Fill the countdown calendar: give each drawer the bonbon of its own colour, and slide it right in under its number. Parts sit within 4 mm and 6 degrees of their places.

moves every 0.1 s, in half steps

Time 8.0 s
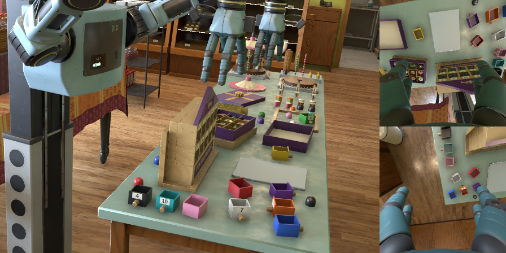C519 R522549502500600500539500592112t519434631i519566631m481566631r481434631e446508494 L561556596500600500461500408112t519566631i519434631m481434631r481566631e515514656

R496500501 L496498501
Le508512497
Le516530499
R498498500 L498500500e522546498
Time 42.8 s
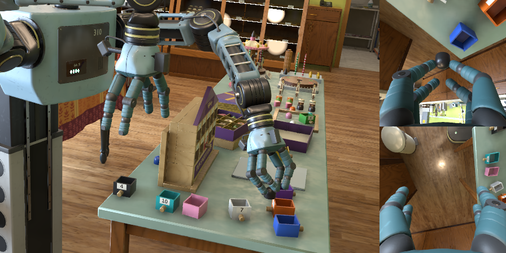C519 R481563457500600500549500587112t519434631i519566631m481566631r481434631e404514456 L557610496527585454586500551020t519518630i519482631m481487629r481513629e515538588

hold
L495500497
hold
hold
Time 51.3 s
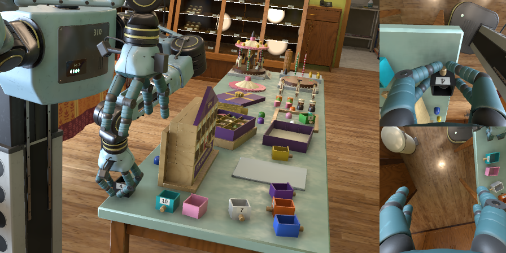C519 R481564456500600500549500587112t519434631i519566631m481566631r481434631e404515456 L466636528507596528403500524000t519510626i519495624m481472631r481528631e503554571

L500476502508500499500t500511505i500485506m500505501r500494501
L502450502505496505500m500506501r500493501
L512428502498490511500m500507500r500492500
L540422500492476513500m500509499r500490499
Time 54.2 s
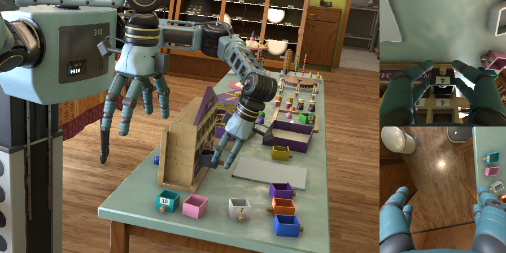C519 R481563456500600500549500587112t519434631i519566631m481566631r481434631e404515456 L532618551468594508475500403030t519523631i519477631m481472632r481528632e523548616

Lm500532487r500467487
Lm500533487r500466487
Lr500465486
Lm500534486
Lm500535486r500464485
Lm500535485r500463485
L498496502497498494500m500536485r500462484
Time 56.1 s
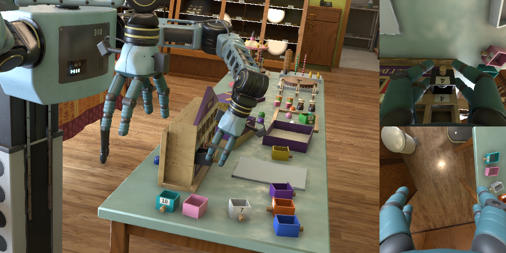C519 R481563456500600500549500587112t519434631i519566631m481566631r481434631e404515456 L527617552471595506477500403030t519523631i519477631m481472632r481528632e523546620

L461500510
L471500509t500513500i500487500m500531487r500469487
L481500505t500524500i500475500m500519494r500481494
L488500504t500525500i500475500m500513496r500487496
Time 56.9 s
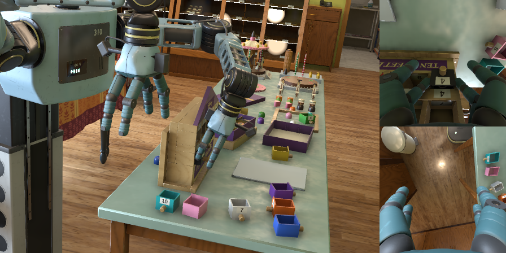C519 R481563456500600500549500587112t519434631i519566631m481566631r481434631e404515456 L522618554470595507477500403082t519549631i519451631m481471631r481529631e523546623

L500502500501500504500m500494500r500506500
Lm500491500r500509500
L502500502m500486500r500514500
L508496501t500494500i500505500m500495500r500505500
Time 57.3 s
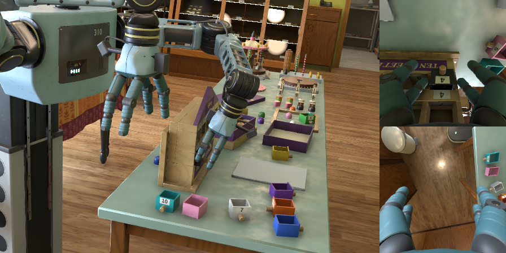C519 R481563456500600500549500587112t519434631i519566631m481566631r481434631e404515456 L522618553468595507477499403083t519550631i519450631m481463631r481537631e523547622

L516496497m500498500r500502500
L524496496500502500500t500487500i500513500m500505500r500495500
L530496497500506500500t500495500i500512500m500505500
L530498511500514500500t500495500i500505500r500496500
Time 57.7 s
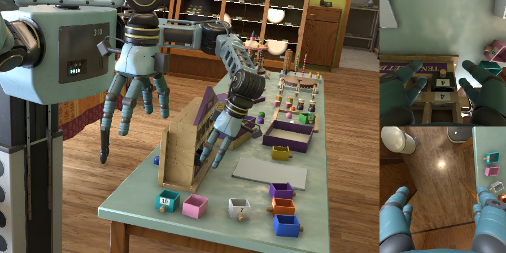C519 R481563456500600500549500587112t519434631i519566631m481566631r481434631e404515456 L526617553468595507476500403063t519539631i519460631m481463631r481538631e523547621

L526500532500520500500t500496500i500505500e499492506
L511500543500520500500t500494500i500506500m500507499r500493499e499494520
L494500535t500497500i500503500m500501500r500499500e499496520
L478500524i500501500e499500518
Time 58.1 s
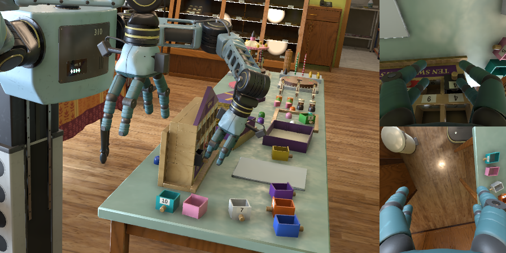C519 R481563456500600500549500587112t519434631i519566631m481566631r481434631e404514456 L529618558469594511466499406053t519535631i519466631m481467631r481533631e523546623

L472500513e498496514
L471500509m500498500
L477500506
L485500505
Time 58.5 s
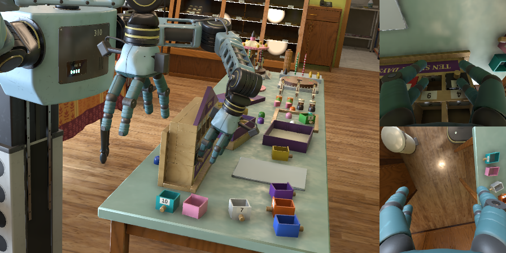C519 R481563456500600500549500587112t519434631i519566631m481566631r481434631e404515456 L524618560469595511465499406054t519535631i519465631m481465631r481535631e523546626

hold
L508498497500498500500
L526496484500494500500r500501500
L531494479
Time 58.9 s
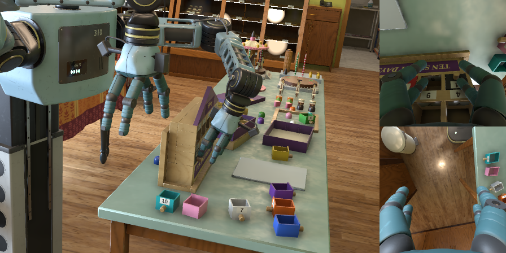C519 R481563456500600500549500587112t519434631i519566631m481566631r481434631e404515456 L525618559469595511467500406054t519535631i519465631m481465631r481535631e523546625

L522496484500496500500
hold
hold
hold
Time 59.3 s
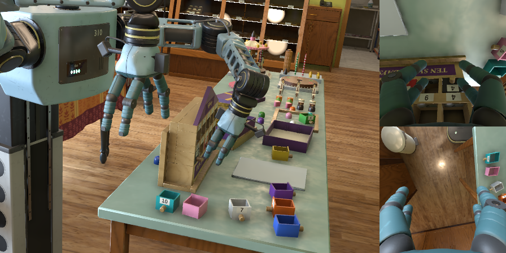C519 R481564456500600500549500587112t519434631i519566631m481566631r481434631e404515456 L528617557469594510468500405054t519535631i519465631m481465631r481535631e523546622

hold
hold
hold
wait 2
L514498500
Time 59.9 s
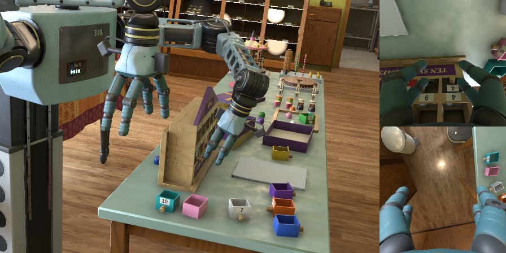C519 R481563456500600500549500587112t519434631i519566631m481566631r481434631e404515456 L528617557469594510468500405054t519535631i519465631m481465631r481535631e523546622

L528498496
L540492496500500498500
L542482499499500496500
L533454519497500492500
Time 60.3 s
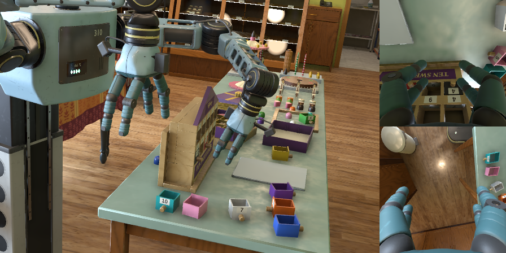C519 R481564456500600500549500587112t519434631i519566631m481566631r481434631e404515456 L535615556470595510468500405054t519535631i519465631m481465631r481535631e523546620

L519424540496500488500
L506396560495500483500
L497378571495500479500
L494370576492500477500
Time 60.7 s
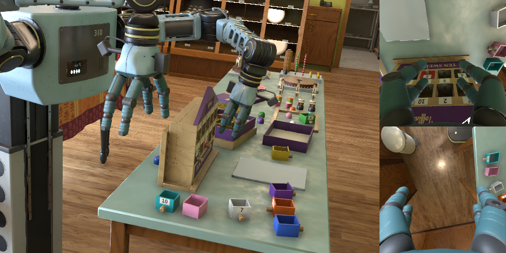C519 R481563456500600500549500587112t519434631i519566631m481566631r481434631e404515456 L537597566480598506468500405054t519535631i519465631m481465631r481535631e521539632

L494368578492500475500e464454593
L494370576494500477500e461460585
L493376572495500479500
L494390564495500483500
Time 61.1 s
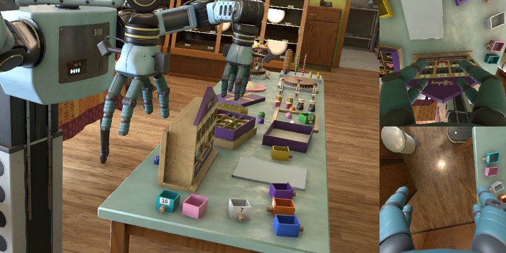C519 R481563456500600500549500587112t519434631i519566631m481566631r481434631e404515456 L537575579495600501468499405054t519535631i519465631m481465631r481535631e514532648

L495408554498500486500
L496434539
L496456527501500496500
hold
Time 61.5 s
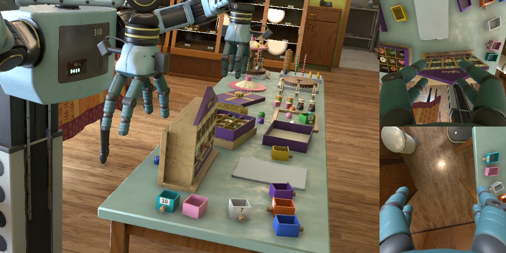C519 R481563456500600500549500587112t519434631i519566631m481566631r481434631e404515456 L537564585500600500468500405054t519535631i519465631m481465631r481535631e511530654

L497490507
L498496502500500500500
hold
hold
hold
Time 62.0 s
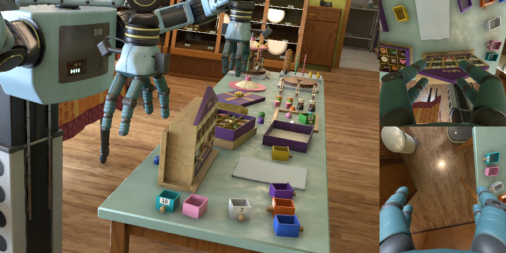C519 R481563456500600500549500587112t519434631i519566631m481566631r481434631e404515456 L537563585500600500468500405054t519535631i519465631m481465631r481535631e510530654

B500505500
B500514500
B499524500
B498533500
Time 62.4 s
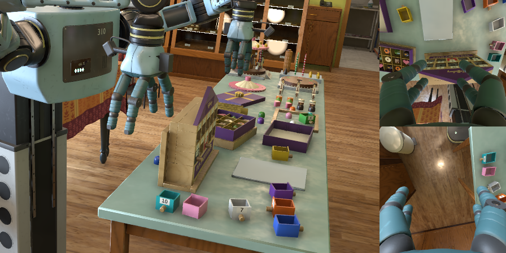C519 R484564462500600501549499587112t519434631i519566631m481566631r481434631e407515461 L540563591500600500468501405054t519535631i519465631m481465631r481535631e513530659

L502502512 B498541500
B499548499
B498554499
B498559500
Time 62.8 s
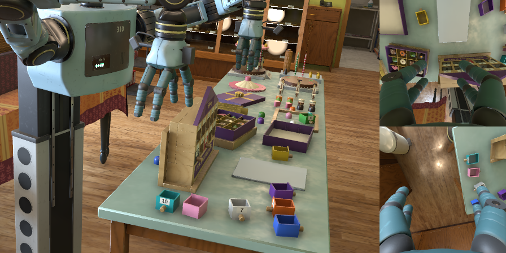C519 R494564482500600500549500587112t519434631i519566631m481566631r481434631e416515479 L550563611500600500468500405054t519535631i519465631m481465631r481535631e522530677

B498562500
B498563499
B497563499
B497561500
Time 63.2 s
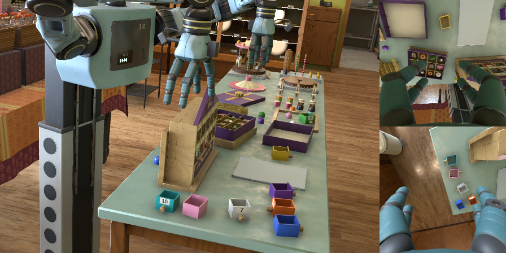C519 R507563507500600500549500587112t519434631i519566631m481566631r481434631e428515504 L563563636500600500468500405054t519535631i519465631m481465631r481535631e535530701

B498558500
B498553500
B498547500
B499540500
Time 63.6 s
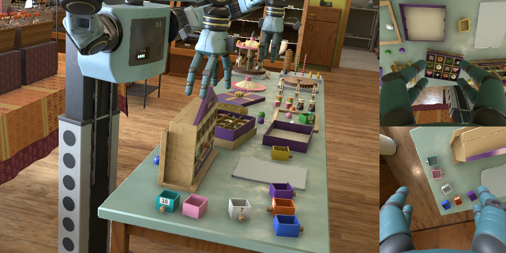C519 R517563527500600500549500587112t519434631i519566631m481566631r481434631e439515525 L573564656500600500468500405054t519535631i519465631m481465631r481535631e546530722

B499532499
B499523499
B499513500
B500506501
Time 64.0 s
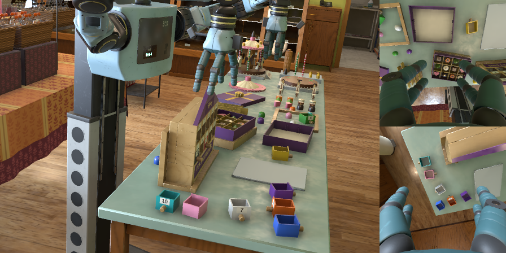C519 R521563535500600500549500587112t519434631i519566631m481566631r481434631e444515534 L577564664500600500468500405054t519535631i519465631m481465631r481535631e551530731

B502508505
B505518511
B507530517
B508541523
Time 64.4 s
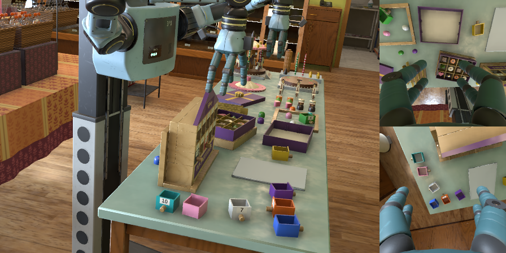C519 R531564542500600501546499589112t519434631i519566631m481566631r481434631e453515540 L582563673501600501471501404054t519535631i519465631m481465631r481535631e554530740

B510549528
B511555531
B512559533
B512561534
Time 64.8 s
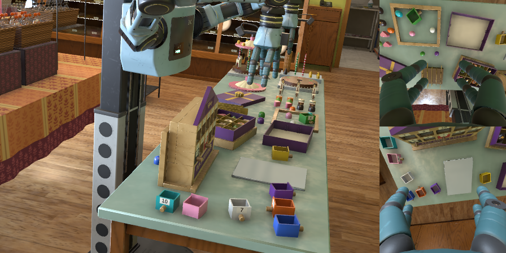C519 R558563571500600500537500593112t519434631i519566631m481566631r481434631e478515559 L596563707500600500481500402054t519535631i519465631m481465631r481535631e560530768

B512560534
B512557532
B511553530
B509546526
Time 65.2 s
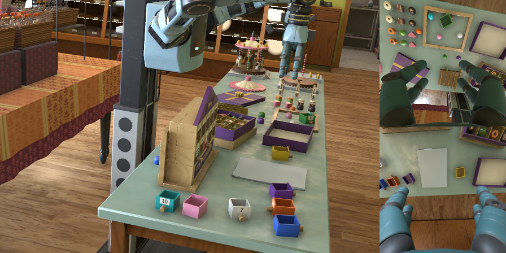C519 R582563602500600500528500596112t519434631i519566631m481566631r481434631e504515582 L607564740500600500490500400054t519535631i519465631m481465631r481535631e565530798

B507537521
B506527515
B504516509
hold
